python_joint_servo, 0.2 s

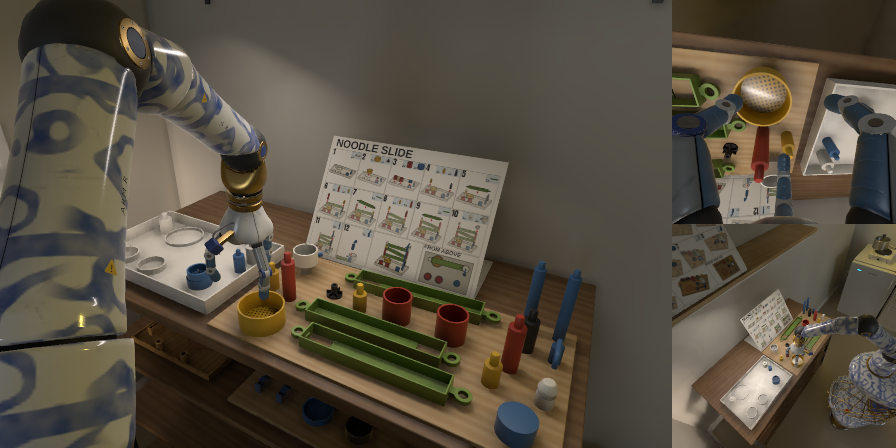R joints -22 40 -21 89 23 51 -55, 588 90 107, 7 8 -99, 68 72 11, 101, tips 0 -59 147, 51 29 147, -51 29 147. Torso joints 519. Base. Camera -61 -200 554, 88 17 -44, 19 -98 0
arm.servo_j([-0.391, 0.691, -0.371, 1.558, 0.403, 0.887, -0.959])
arm.gripper.move(0.101)
arm.move_thumb(0.000, -0.059, 0.147)
arm.move_index(0.051, 0.029, 0.147)
arm.move_middle(-0.051, 0.029, 0.147)
torso.move(0.519)
base.move(0.000, 0.000, 0.000)

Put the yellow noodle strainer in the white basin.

arm.servo_j([-0.428, 0.649, -0.437, 1.583, 0.410, 0.905, -0.772])
arm.gripper.move(0.102)
